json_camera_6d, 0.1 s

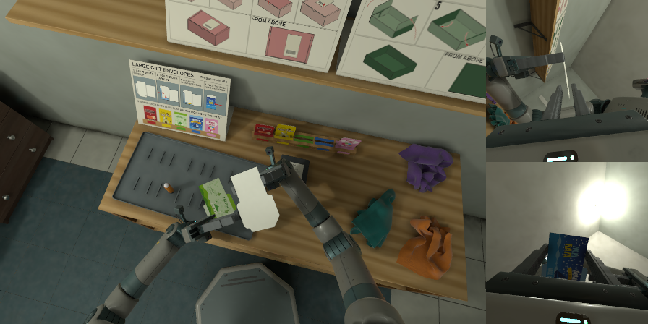R 20 67 785, -49 14 -86, -79 34 51, 94. L -28 171 820, 79 -34 -51, -50 14 -86, 24. Base. Camera 1131, 1 -36 -93
{"right": {"position": [0.020, 0.067, 0.785], "rotation": [-0.360, -0.931, 0.060, -0.793, 0.339, 0.507], "gripper": 0.094}, "left": {"position": [-0.028, 0.171, 0.820], "rotation": [-0.362, -0.931, 0.054, -0.496, 0.143, -0.856], "gripper": 0.024}, "base": [0.000, 0.000, 0.000]}

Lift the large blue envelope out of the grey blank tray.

{"right": {"position": [0.020, 0.067, 0.785], "rotation": [-0.361, -0.931, 0.060, -0.792, 0.339, 0.507], "gripper": 0.092}, "left": {"position": [-0.009, 0.163, 0.807], "rotation": [-0.362, -0.931, 0.055, -0.496, 0.142, -0.857], "gripper": 0.024}, "base": [0.000, 0.000, 0.000]}
